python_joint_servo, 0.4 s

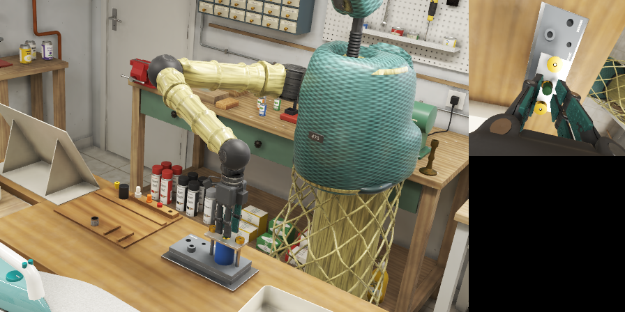R joints 99 23 75 102 -84 -78 -21, 698 61 156, 0 0 -100, -99 -14 0, 26. Torso joints 693. Camera 1878 1053 1042, -70 -59 -39, -67 74 9
arm.servo_j([1.726, 0.394, 1.317, 1.773, -1.468, -1.355, -0.358])
arm.gripper.move(0.026)
torso.move(0.693)

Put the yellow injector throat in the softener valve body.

arm.servo_j([1.744, 0.412, 1.318, 1.789, -1.454, -1.362, -0.363])
